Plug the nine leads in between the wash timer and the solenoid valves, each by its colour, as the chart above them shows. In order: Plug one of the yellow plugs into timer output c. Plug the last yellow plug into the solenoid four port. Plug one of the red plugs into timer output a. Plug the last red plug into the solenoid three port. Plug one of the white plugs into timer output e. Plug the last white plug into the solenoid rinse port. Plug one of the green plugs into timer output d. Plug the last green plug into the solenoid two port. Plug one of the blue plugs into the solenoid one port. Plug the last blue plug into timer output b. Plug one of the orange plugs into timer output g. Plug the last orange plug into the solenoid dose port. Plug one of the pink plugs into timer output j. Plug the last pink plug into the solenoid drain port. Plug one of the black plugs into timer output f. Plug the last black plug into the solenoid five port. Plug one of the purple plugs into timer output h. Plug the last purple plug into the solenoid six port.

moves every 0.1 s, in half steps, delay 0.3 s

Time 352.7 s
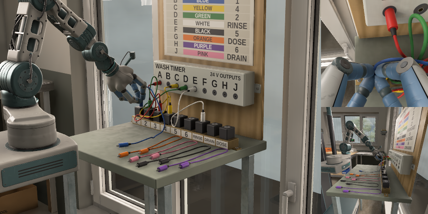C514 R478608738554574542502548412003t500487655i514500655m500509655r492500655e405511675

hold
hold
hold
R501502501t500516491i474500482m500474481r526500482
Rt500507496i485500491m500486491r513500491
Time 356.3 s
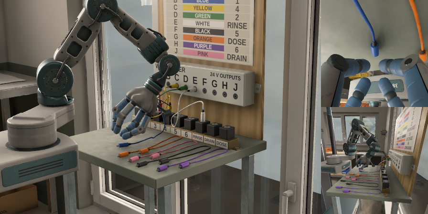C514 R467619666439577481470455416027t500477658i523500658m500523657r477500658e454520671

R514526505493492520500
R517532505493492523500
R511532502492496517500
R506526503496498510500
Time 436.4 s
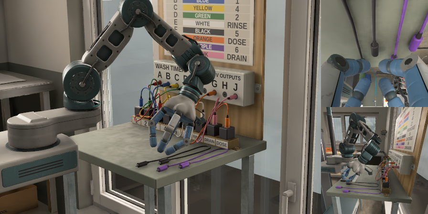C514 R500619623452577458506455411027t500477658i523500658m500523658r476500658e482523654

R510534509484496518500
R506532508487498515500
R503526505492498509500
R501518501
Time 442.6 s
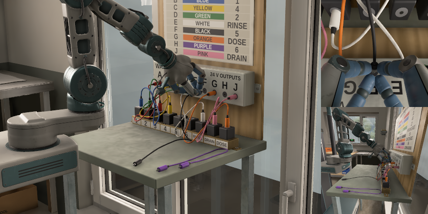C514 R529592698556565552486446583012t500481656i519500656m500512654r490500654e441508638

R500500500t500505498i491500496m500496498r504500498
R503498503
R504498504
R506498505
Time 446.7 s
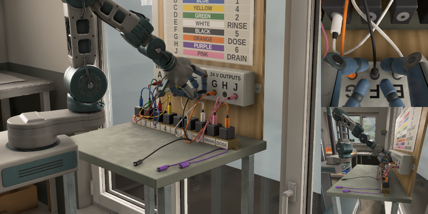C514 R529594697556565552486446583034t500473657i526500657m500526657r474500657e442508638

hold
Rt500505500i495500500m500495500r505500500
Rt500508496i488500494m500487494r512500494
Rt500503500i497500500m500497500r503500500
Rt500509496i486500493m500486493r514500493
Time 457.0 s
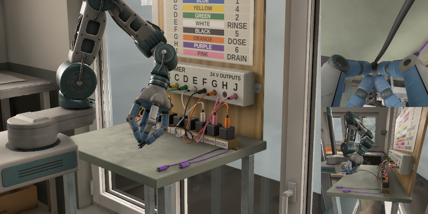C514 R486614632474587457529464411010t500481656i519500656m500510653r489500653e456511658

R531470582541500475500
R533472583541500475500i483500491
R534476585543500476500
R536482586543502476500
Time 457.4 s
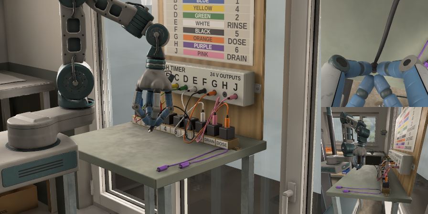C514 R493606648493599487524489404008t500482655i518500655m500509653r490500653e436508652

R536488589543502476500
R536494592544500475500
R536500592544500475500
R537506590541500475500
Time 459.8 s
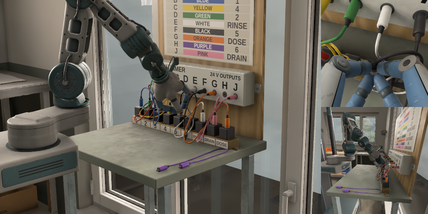C514 R514609697533577555531546417009t500481657i518500656m500510654r489500655e443509654

Rt500508496i487500494m500492496r508500496
Rt500510495i485500492m500490494r511500494
R500506500t500512495i482500491m500488493r513500493
Rt500513493i480500489m500486491r515500491
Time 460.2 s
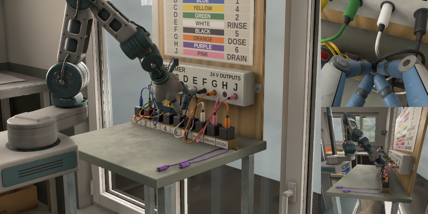C514 R514609697534577555531546417009t500481657i518500656m500510654r489500655e444509655

R500500500500500500500t500515492i477500487m500483489r518500489
hold
hold
hold
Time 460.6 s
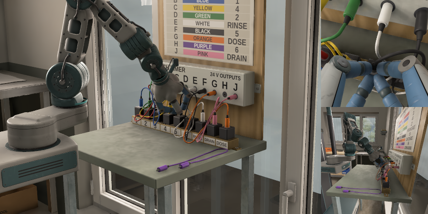C514 R514609697534576555531546417007t500482656i517500656m500508654r490500654e444510655

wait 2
R499502501t500513494i481500489m500486491r514500491
R499504501499500501500t500507497i488500494m500494496r507500496
R499506501t500506498i491500496m500496498r504500498
Rt500508496i488500494m500494496r507500496
R500506500t500510495i485500492m500490494r510500494
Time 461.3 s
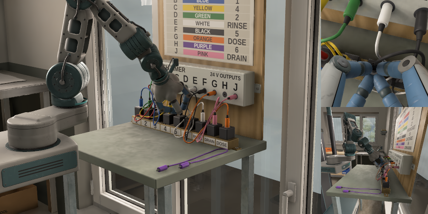C514 R514609697534576555531546417007t500482656i517500656m500508654r490500654e444510655

R500506500t500512494i482500491m500488493r513500492
Rt500513493i480500489m500486491r515500491
Rt500514493i478500488m500484490r517500490
Rt500515492i477500487m500483489r518500489
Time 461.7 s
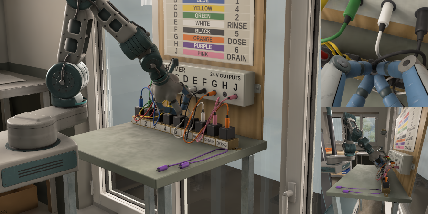C514 R513610697534577555531546417008t500482656i518500656m500509654r489500654e444510655

R500508500
R500514500
R499518501
R499518501
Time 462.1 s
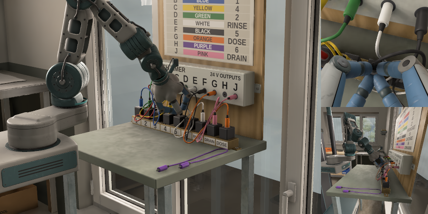C514 R514610697534577555531546417006t500483656i517500656m500508653r490500654e444510655

R499516501
R500512500
hold
hold
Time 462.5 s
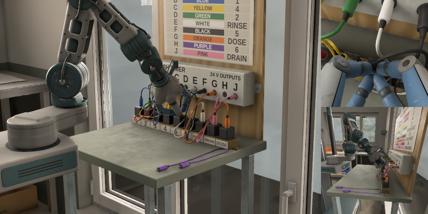C514 R513611697534576555532546417006t500483656i517500656m500508653r490500654e445510655

R501502501500500500500
hold
R501502501
hold
R500500500500500500500
hold
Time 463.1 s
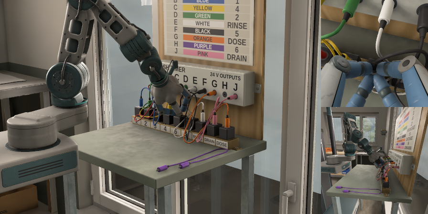C514 R513611697534576555532546417006t500483656i517500656m500508653r490500654e445510655

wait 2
R501502501t500514493i478500487m500484490r517500489
R500506500499500501500t500509496i485500492m500492495r510500494
R500512500497500503500t500500499i497500498m500506501r496500500
Rt500495501i505500501m500514504r488500503
Rt500495502i506500502m500513504
Rt500496502i506500502m500511503r489500504
Rt500497501i505500502m500512504r491500503
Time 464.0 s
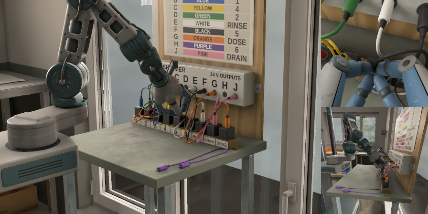C514 R513612697534576555531546417011t500481656i518500656m500511654r487500654e446510655

R499504499t500499501i504500502m500514505r492500503
R497498495t500501500m500515506r496500502e490502505
R494490489i503500501m500516506r501500500e481502507
R492480479499500501500m500516506e472498504
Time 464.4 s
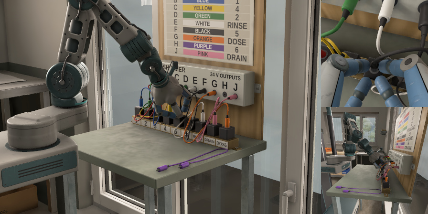C514 R513612697534576555531546417019t500476658i522500657m500514654r478500657e446510655

R491466462495500506500i500500499m500506502
R488454441486502512500i499500499m500497499
R494454417477504522500i498500499m500494498
R499462397466506532500
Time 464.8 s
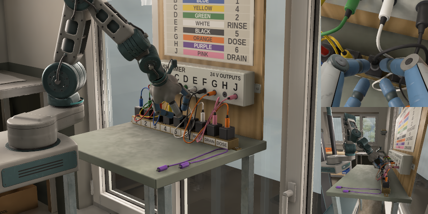C514 R512610695534577554531545417032t500477658i525500658m500528659r476500658e442510656

R506476382460506539500m500497499
R509490373454508542500
R510504372453510541500
R513512375453510541500m500499500
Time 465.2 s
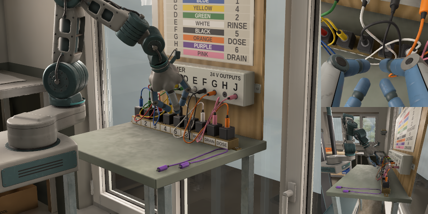C514 R510601678523588541523536410029t500477658i524500658m500525658r476500658e436508655

R513522377452508538500
R513530380452508538500
R511540386451508537500
R510548393448508537500
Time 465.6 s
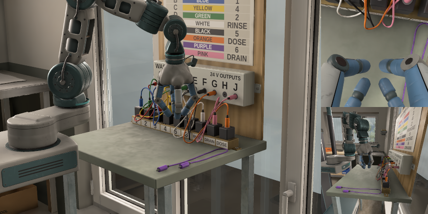C514 R511601651497599510511510401028t500477658i524500657m500524658r476500658e447510652

R511554407449508535500
R509554424453506531500
R506546449464502522500
R503532470474500514500
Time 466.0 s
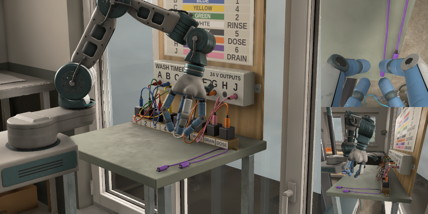C514 R513609626471593479506480402027t500477658i524500657m500523658r476500658e471517651

R499516486486500506500
R500506494
hold
hold
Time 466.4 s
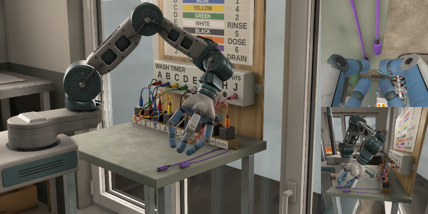C514 R514618614455579458509457410027t500477658i524500657m500523658r476500658e491530651

R501502501499500501500
R501510501495496506500
R504518501492492509500
R507522504491494510500
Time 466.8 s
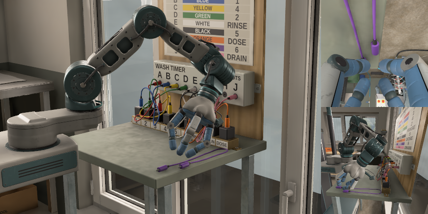C514 R514618613455578456509455411027t500477658i524500657m500523658r476500658e492531651

R506524505491498510500
R504522504491500510500
R503518503493500507500
R500512503496500504500
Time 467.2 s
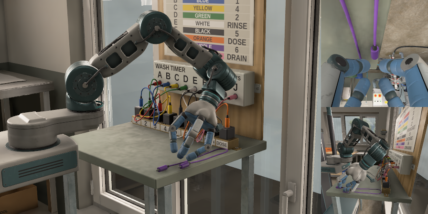C514 R515621614452573451515452414027t500477658i524500657m500523658r476500658e496537653

R497506503
R497502503499500501500e501498496
R499502504e500496494
R500502503
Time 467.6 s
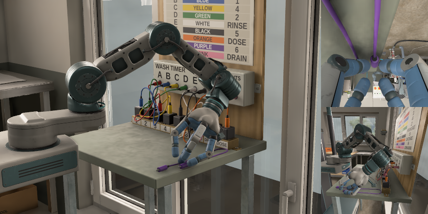C514 R516625614448568448517448416027t500477658i524500657m500523658r476500658e501544654

R500504506
R502506507
R503510505
R503512503
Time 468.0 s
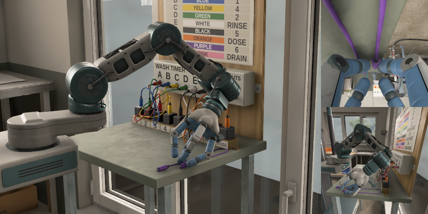C514 R515626615448567447518448417027t500477658i523500657m500523658r476500658e502545654

R503512503t500499500
R503510500
R503510500t500496501i503500502
Rt500495502i504500503
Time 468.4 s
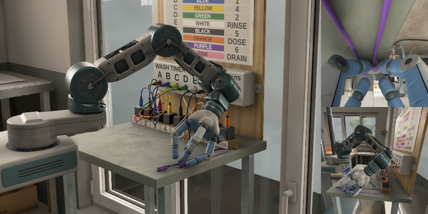C514 R516627616448567447518448417025t500479657i521500656m500523658r476500658e502546655

Rt500494502i505500503
Ri506500503
Rt500493503i507500503
Rt500495502i504500502m500495500r506500500
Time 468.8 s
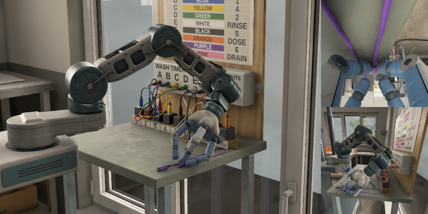C514 R516627616448567447517448417024t500480656i520500656m500523658r476500658e502546655

Rt500496502
Rm500494500r506500500
Rt500500501i498500500m500496498r504500498
Rt500506498i489500496m500488494r512500494
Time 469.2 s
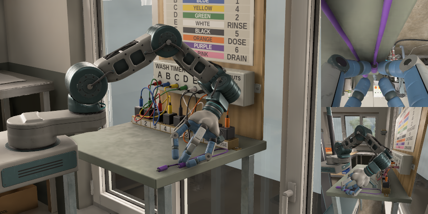C514 R516627616448567447517447417023t500480656i520500656m500522658r478500658e502546655

Rt500511495i481500491m500481489r519500489
Rt500512494i480500489m500482489r518500489
Rm500486492
Ri481500490m500487492r513500492
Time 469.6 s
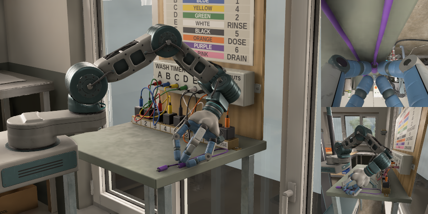C514 R516627617448567447517448417014t500481656i519500656m500514656r486500656e502546655

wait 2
R501502499
R501496499
R501486499501496501500
R500474500507494501500t500509496i484500492m500490495r510500495
R503464503514488502500t500505498i490500495m500497498r503500498
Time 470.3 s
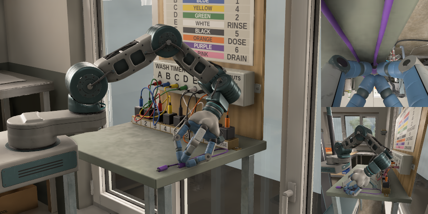C514 R516627616448567447518448417008t500482655i518500656m500509653r491500653e502546655

R504456504524480503500t500503499i493500497m500499499r501500499
R508450510534470504500t500505498i491500496m500497498r503500498
R511446515541462505500t500507497i489500495m500494497r506500497
R514446523545454503500t500508496i486500493m500492496r508500496
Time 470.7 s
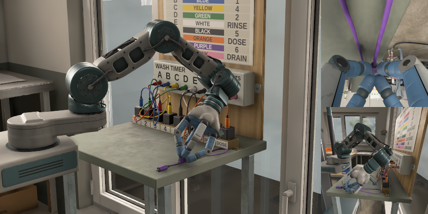C514 R516623617450569448522452415010t500481656i518500656m500510654r490500654e500542654

R518450527547450502500t500510496i484500492m500490495r510500495
R520452534547446499500t500511494i482500490m500488493r512500493
R523452540545444498500t500512494i480500489m500487492r513500492
R524454543542442495500
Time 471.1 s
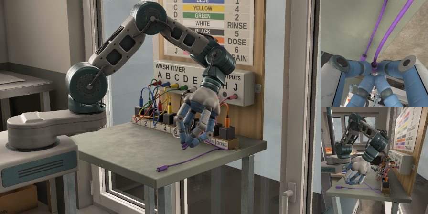C514 R519612620460582458547478414010t500481656i518500656m500510654r490500654e490527649

R524456545539442492500
R524462548536440490500
R525466550533438487500
R527470551532438483500
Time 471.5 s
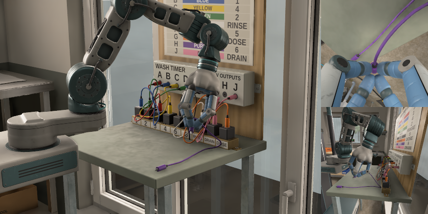C514 R524603628476593473578502437009t500482656i518500656m500510653r491500653e476516644

R525472552530436481500
R524476554526436477500
R524478554523436475500
R524480554521438473500
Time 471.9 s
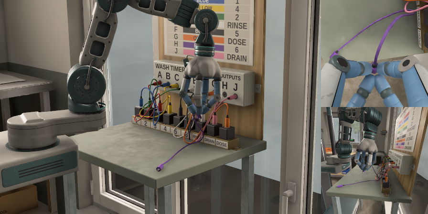C514 R530595639493599489598504479009t500482656i517500656m500510653r491500653e465511640

R523484553520438469500
R520490553517438467500
R517492553512438465500
R517496550508440461500
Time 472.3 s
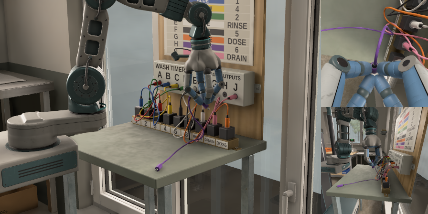C514 R535591651511599507596487525009t500482656i517500656m500510653r491500653e458509637

R515498549506442457500
R512500546505444456500
R511502545500444455500
R509508541497448452500
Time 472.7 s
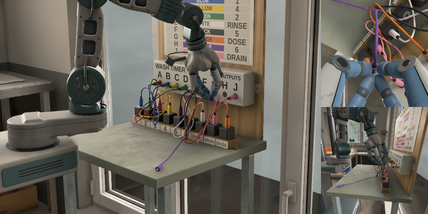C514 R539588663529593524570462561009t500482656i517500656m500510653r491500653e453508634

R506512535496452451500
R506514532495460455500
R510514528495468463500
R513512525497480476500
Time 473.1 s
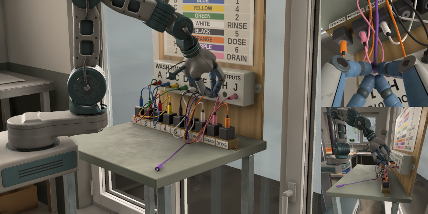C514 R542589673544580540525446581009t500482656i517500656m500510653r491500653e449508632

R514508518498490485500
R511504512t500510495i484500491m500490494r510500494
R506502508500498497500t500505498i490500496m500496498r504500498
Rt500504499i493500497m500498500r502500500
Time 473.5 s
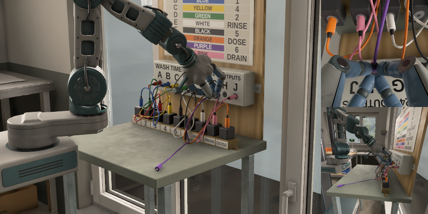C514 R544591679553569550490447584009t500482656i517500656m500510653r491500653e451508631

Rm500498499r502500499
Ri491500496
Rm500496498r504500498
hold
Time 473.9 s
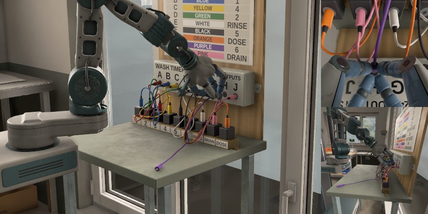C514 R545591681555567551486448584011t500481656i518500657m500511654r490500654e453508632

R501500501t500506497i490500495m500495497r505500497
R504500504t500507497i489500495
R506500505
R506500505
R504500504
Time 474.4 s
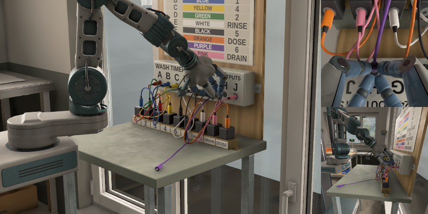C514 R545591681555567551487447584011t500481657i518500657m500511654r489500654e453508632

R504500504
R504500504
R504500504
R503500503
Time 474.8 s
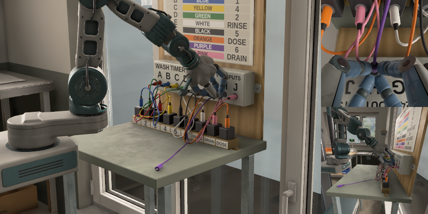C514 R546591682555567551487447584010t500481657i518500657m500511654r490500654e454508632

R503500503
R503500503t500507497i488500494m500494497r506500497
R503500503t500509496i485500493m500491496r509500496
Rt500511495i483500491m500489494r511500494
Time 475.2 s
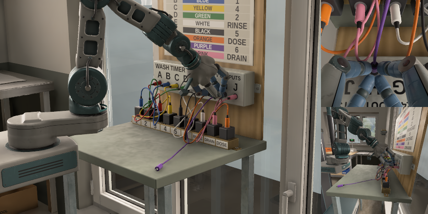C514 R547591683554567550487448584010t500481657i518500657m500511654r490500654e455508633

Rt500512494i480500490m500487492r513500492
Rt500514493i478500488m500484490r516500490
Rt500515492i476500486m500482489r518500489
hold
R503500503r517500489
R506500505
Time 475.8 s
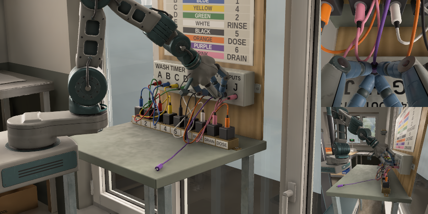C514 R547591683554567550487448584008t500482656i517500656m500509654r491500654e455508633

R507500507
R509500508
R510500509
R510500509
R510500509
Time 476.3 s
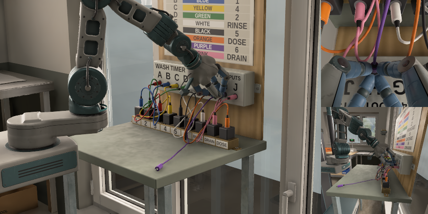C514 R548591683554567550487448584008t500482656i517500656m500509654r491500654e456508633

hold
hold
hold
R506500503500500500500t500513494i479500488m500486491r514500491
R503502500t500504497i491500494m500498497r502500497
